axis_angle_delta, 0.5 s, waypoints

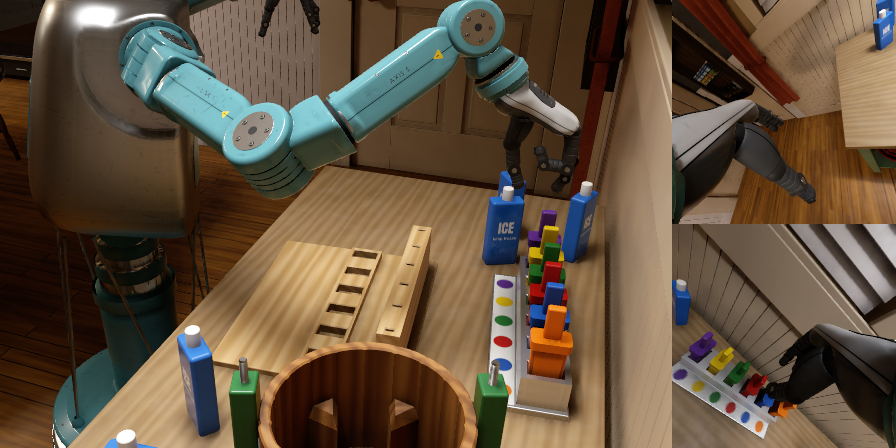R 550 -597 262, 1 0 -100, 86 -51 1, 20, tips 15 22 124, 16 71 125, 6 43 74. L 398 173 304, 0 0 -100, -100 0 0, 96, tips 15 12 123, 21 -106 124, 4 -106 125. Base. Camera 67 -1277 628, 26 84 -48, 96 -29 0

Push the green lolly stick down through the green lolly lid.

right position: -2.0 -0.1 2.7; rotation: -0.20 0.98 0.06 0.6; gripper: 2.0; thumb: 0.0 0.0 0.0; index: 0.0 -0.1 0.0; middle: 0.0 0.0 0.1
left position: 0.0 0.0 0.0
